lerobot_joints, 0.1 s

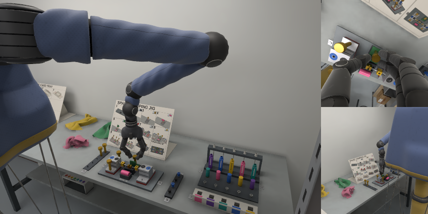R joints 83 46 -123 124 -60 -24 -131, 502 -247 888, -1 0 -100, 40 -92 -1, 19, tips 0 -21 176, 15 20 178, -15 21 178. Torso joints 916. Base. Camera -276 -783 1543, 83 40 -38, 42 -91 -3
{"j1.pos": 83.1, "j2.pos": 46.5, "j3.pos": -122.7, "j4.pos": 123.8, "j5.pos": -59.9, "j6.pos": -23.9, "j7.pos": -131.5, "grip.pos": 12, "thumb_x.pos": 0.0, "thumb_y.pos": -20.7, "thumb_z.pos": 176.4, "index_x.pos": 15.2, "index_y.pos": 20.0, "index_z.pos": 177.8, "middle_x.pos": -15.2, "middle_y.pos": 20.9, "middle_z.pos": 177.7, "t1.pos": 915.8, "forward.pos": 0.0, "left.pos": 0.0, "turn_left.pos": 0.0}

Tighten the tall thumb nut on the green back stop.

{"j1.pos": 82.7, "j2.pos": 46.7, "j3.pos": -122.3, "j4.pos": 124.0, "j5.pos": -60.1, "j6.pos": -24.6, "j7.pos": -117.0, "grip.pos": 9, "thumb_x.pos": 0.0, "thumb_y.pos": -16.7, "thumb_z.pos": 176.4, "index_x.pos": 15.2, "index_y.pos": 16.7, "index_z.pos": 177.8, "middle_x.pos": -15.2, "middle_y.pos": 22.2, "middle_z.pos": 177.7, "t1.pos": 915.4, "forward.pos": 0.0, "left.pos": 0.0, "turn_left.pos": 0.0}
